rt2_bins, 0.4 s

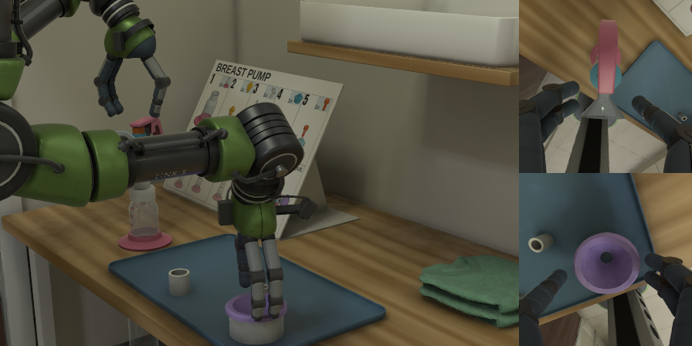R 380 -256 864, 0 0 -100, -60 -80 0, 88, tips 0 -54 146, 12 52 146, -12 52 147. L 544 132 1048, 0 0 -100, 27 -96 0, 60, tips 0 39 145, 12 -38 147, -12 -38 146. Base. Camera -460 -938 1334, 75 60 -27, 62 -79 -2

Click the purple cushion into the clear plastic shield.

0 128 128 123 128 129 128 79 128 130 128 128 126 128 128 127 128 128 128 128 128 128 128 133 128 128 128 128 128 128 128 128 128 128 128 128
